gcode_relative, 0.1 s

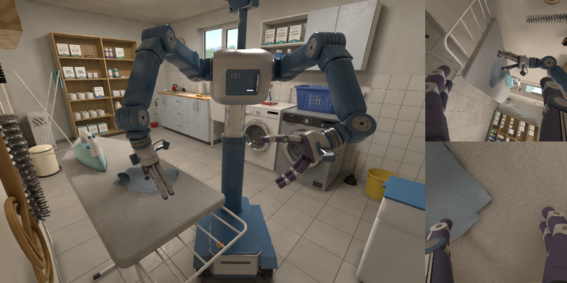R 590 -328 938, -10 16 -98, 73 68 4, 126, tips 0 -75 146, 12 74 147, -12 74 147. L 651 37 1052, 5 -91 -40, 1 -40 92, 126, tips 0 76 146, 12 -74 147, -12 -74 147. Camera 1152 -136 1296, -94 -1 -34, -1 100 0

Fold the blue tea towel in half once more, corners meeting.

T1 G91 G1 X-3.6 Y-8.9 Z4.0
